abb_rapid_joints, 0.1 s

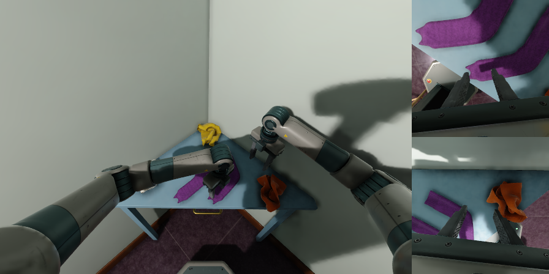R joints 43 36 -52 103 -125 103 -76, 568 -236 932, -1 0 -100, -81 -59 1, 66. L joints 45 9 -77 96 -134 97 -56, 470 -50 852, 0 1 -100, 70 -71 -1, 55. Torso joints 875. Base. Head 0 49. Camera 135 -2 1597, 66 0 -75, 0 -100 0
T_ROB_R: MoveAbsJ [43.0,36.2,-51.6,102.9,-124.6,102.6,-76.3], vmax, fine, tool0;
T_ROB_R: g_MoveTo 66.1;
T_ROB_L: MoveAbsJ [45.4,9.1,-77.4,96.1,-133.6,97.2,-56.3], vmax, fine, tool0;
T_ROB_L: g_MoveTo 54.8;
Set_torso [874.6];
Set_base [0.0,0.0,0.0];
Set_head [0.0,48.6];

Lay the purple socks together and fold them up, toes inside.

T_ROB_R: MoveAbsJ [45.2,28.0,-52.8,91.7,-129.1,100.5,-70.5], vmax, fine, tool0;
T_ROB_R: g_MoveTo 62.1;
T_ROB_L: MoveAbsJ [45.4,9.1,-77.4,96.1,-133.7,97.2,-56.2], vmax, fine, tool0;
Set_base [0.0,-0.1,0.0];
